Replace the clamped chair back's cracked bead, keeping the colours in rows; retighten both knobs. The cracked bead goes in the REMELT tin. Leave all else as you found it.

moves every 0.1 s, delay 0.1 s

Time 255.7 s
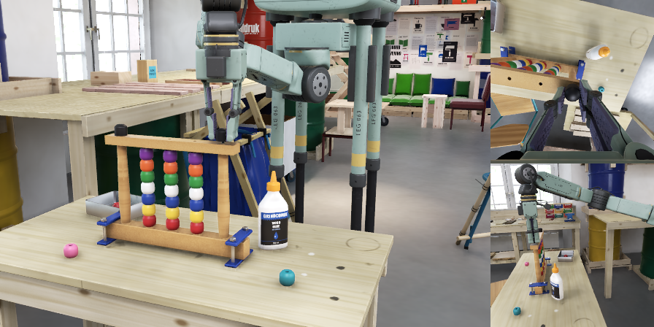C513 R489542493500600501591500458024e488507579

R500501499500563501500
R500501499500563501500
R500501499500562501500
R500501499499562501500
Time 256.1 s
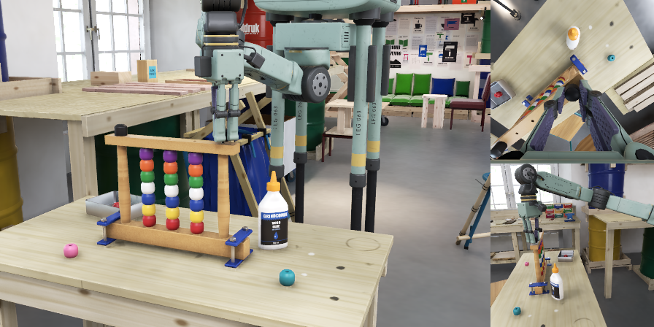C513 R489542493500600501513501401024e488506579

R500501498499563501500
R500501498500564501500
R500501498499563501500
R499501498499563501500
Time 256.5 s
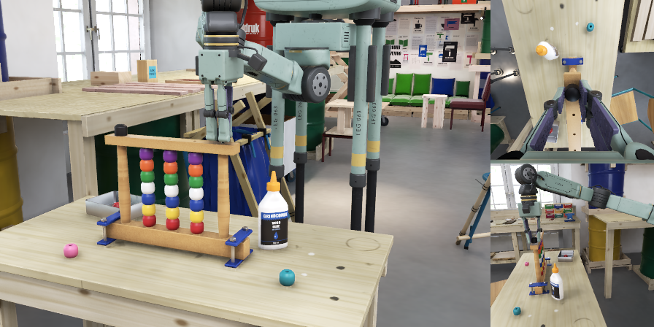C513 R489542493500600501439501421024e488505580

R499501498499563501500
R499501497499564501500
R499501497499563501500
R499501497499564501500
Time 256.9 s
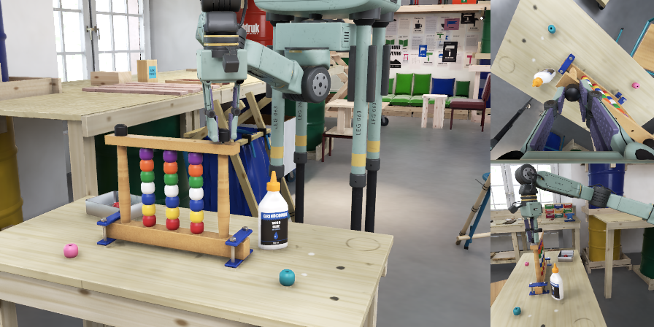C513 R490542493501600501400501498024e488504580

R499501498500563502500
R498501498500564502500
R498501498500563502500
R498501498500564502500
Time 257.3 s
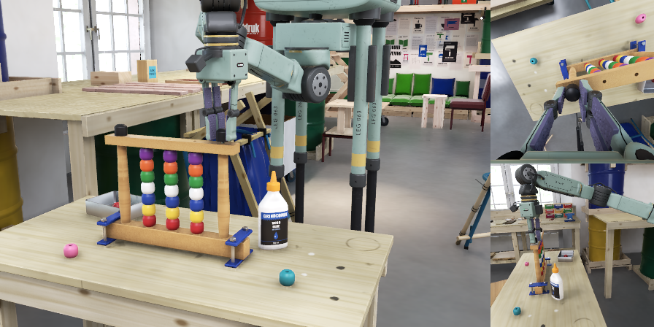C513 R490542493501600500436500577024e488502581

R498501498500563502500
R498501498501564502500
R498501498501564501500
R498501499501563501500
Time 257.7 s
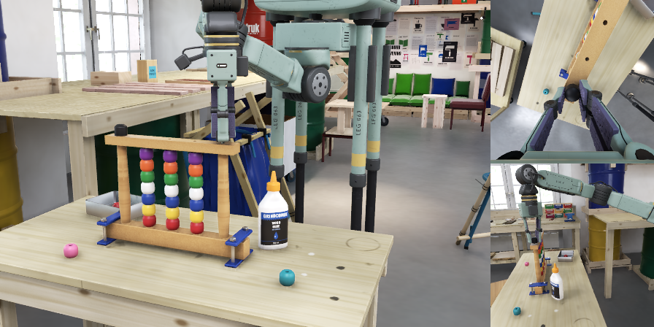C513 R490542493501600500520500598024e489500581

R498501499501563501500
R498501499501563501500
R498501499501560500500
R499501499500539500500
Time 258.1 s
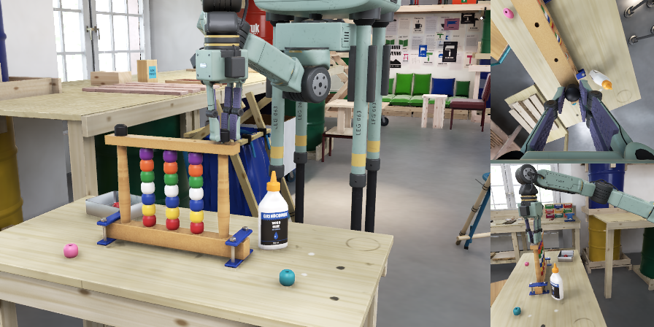C513 R490542493500600500588500547024e490498582

R499501499500516500500
hold
hold
R499501499500500500510
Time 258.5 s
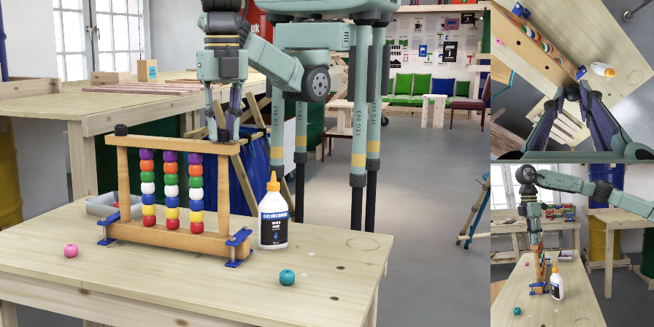C513 R490542493500600500594500535024e490497582

hold
hold
hold
R500499501500496500500
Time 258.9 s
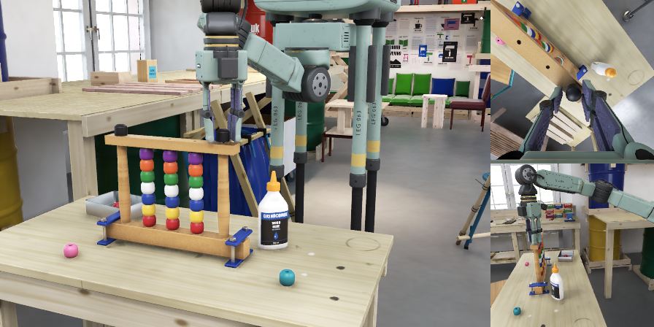C513 R489542493500600500594500535034e490498581

R500500501500475500500
R500500500500453500500
R500500500500440500500
R500499500500439500500
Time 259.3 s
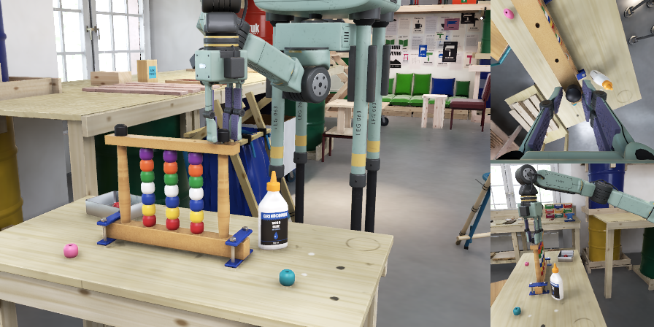C513 R489542493500600500560500580034e489499581

R500499500500438500500
R500500500500437500500
R500501500500437500500
R500500500501437500500
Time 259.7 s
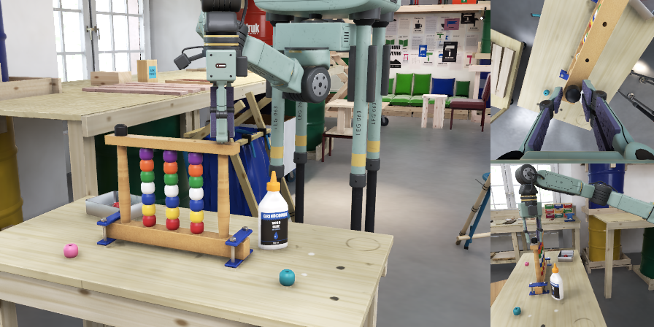C513 R489542493500600500477500597034e489501581

R500499499500437500500
R501500499500438500500
R500501501500438500500
R500500500500438500500
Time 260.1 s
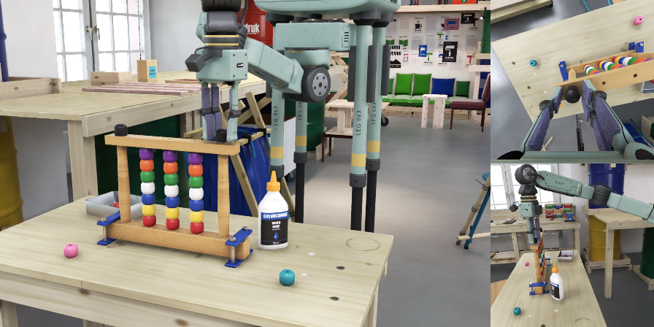C513 R489542493500600500409500541034e488503580

R500499500500439500500
R500499500500438500500
R500500500501438500500
R500500500501438500500
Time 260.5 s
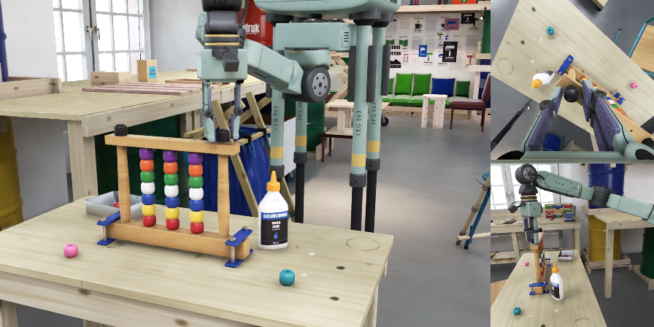C513 R489542493499600500411500455034e488504580

R500500500500438499500
R500500500500438499500
R500500500500438500500
R501500500500438500500
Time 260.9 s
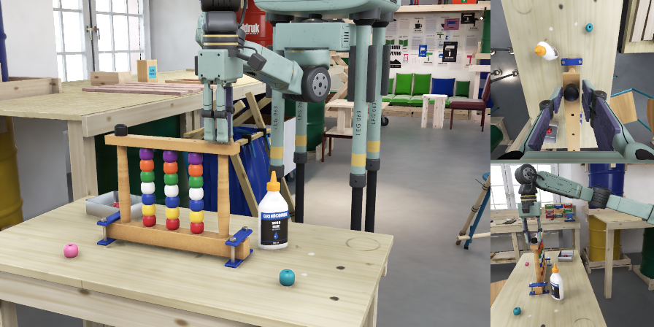C513 R489542493500600500479500402034e488505580

R500500500500438500500
R499500500500438500500
R500500500500438500500
R500500500500437500500
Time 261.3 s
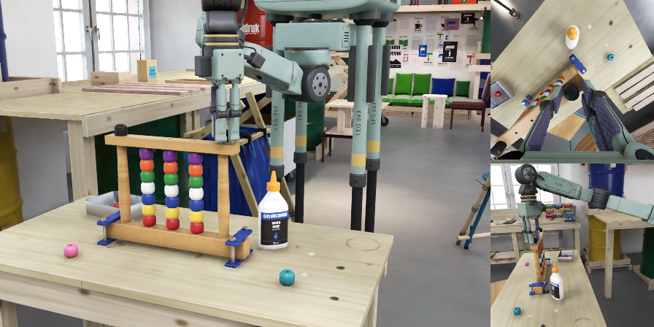C513 R489542493500600500563500423034e488506579

R500500500500438500500
R500500500501442500466
R500500500501463500500
R500500500500486500500
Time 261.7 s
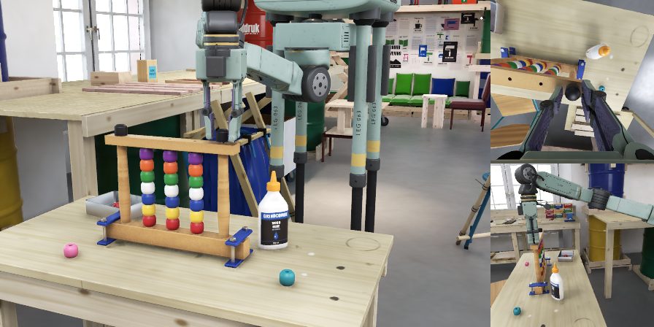C513 R489542493500600501599500487027e488507579

hold
hold
R499500500500500500500
hold
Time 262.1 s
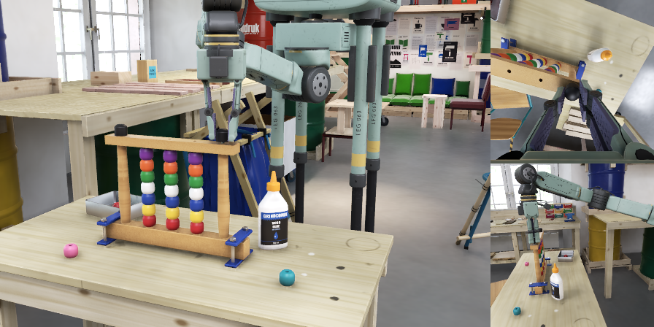C513 R490542493500600500599500490024e488507579

hold
R499500500500504500500
R499500500500525500500
R499500500500548500500
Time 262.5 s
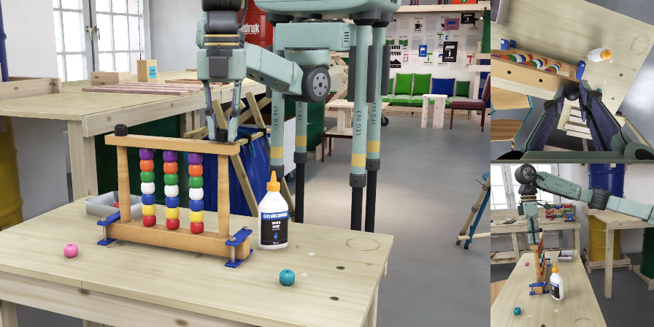C513 R489542493500600501597500476024e488507579

R499500500500559500500
R500500500500561501500
R500500500500563501500
R500500500500563500500
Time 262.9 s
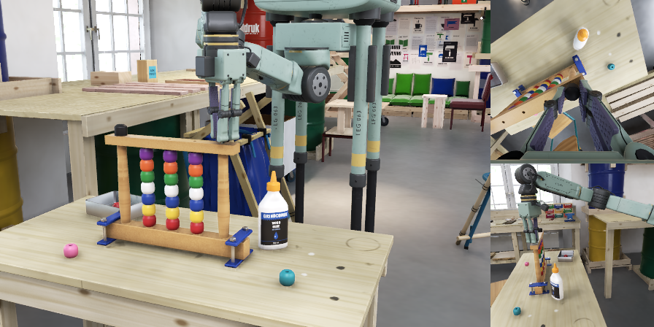C513 R489542493500600500544500410024e488506580

R500500499500562501500
R500500499500563501500
R501500499500562501500
R501500498500561500500
